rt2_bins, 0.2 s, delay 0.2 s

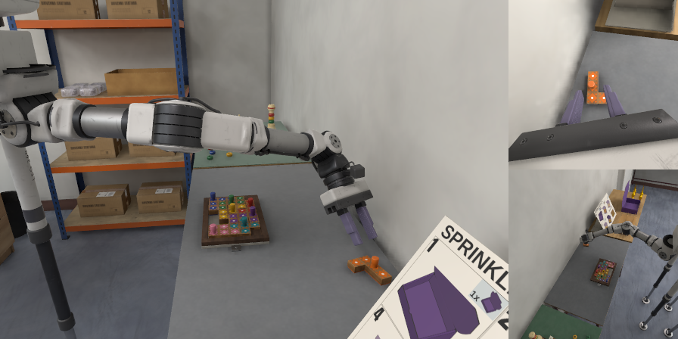R 941 -180 81, 25 -60 -76, -92 -40 1, 38. Base. Camera 593 -802 507, 15 92 -36, 99 -16 -1

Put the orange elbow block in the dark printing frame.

0 133 119 114 128 128 128 184 128 128 128
